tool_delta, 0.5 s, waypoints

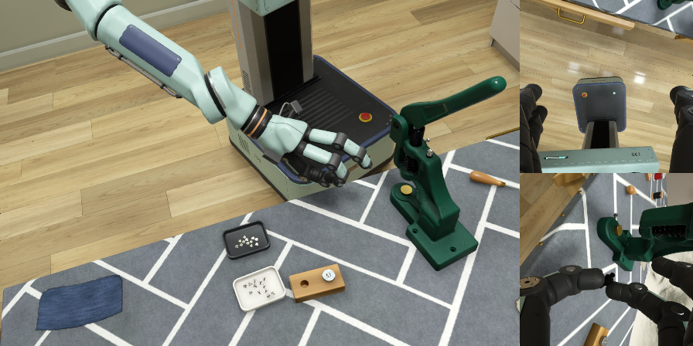R 70 734 564, 77 56 -31, 45 -82 -36, 28, tips 0 -14 159, 15 64 173, -15 10 160. L 259 430 848, 0 100 0, -82 0 -57, 152, tips 0 92 177, 15 -91 178, -15 -91 178. Camera 811, -9 78 62, 99 11 0

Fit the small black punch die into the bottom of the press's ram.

R532504512454483546485t500503498i500500500m500496498 L500500500
